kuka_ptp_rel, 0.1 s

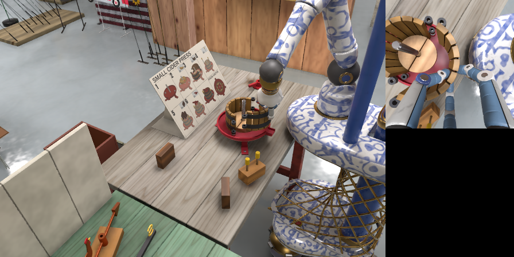R joints -31 14 41 126 -29 67 -99, 233 225 167, 20 -39 -90, -97 -20 -13, 22, tips 0 -8 147, 21 12 147, -22 13 148. Torso joints 520. Base. Camera -268 1154 914, 55 -55 -62, -75 -66 -8

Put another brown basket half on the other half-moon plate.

GRIP(7.3)
